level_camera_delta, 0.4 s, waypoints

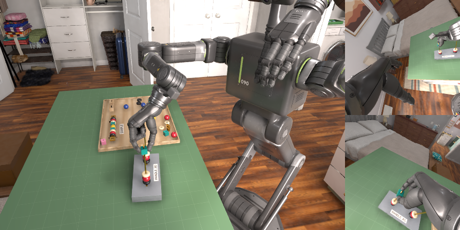R -88 469 600, 8 95 -30, -97 0 -23, 6, tips 15 33 124, 15 62 125, 7 45 63, -10 43 56, -22 42 51. L 233 204 539, 0 100 0, 77 0 64, 96, tips 15 12 123, 21 -106 124, 4 -106 125, -13 -107 122, -28 -104 102. Base. Camera 643, 0 51 86, 100 0 0

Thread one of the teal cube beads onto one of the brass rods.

R500566500500500500494t501510497i502491497m500500500r500500500l500500500 L500500500 B500500500
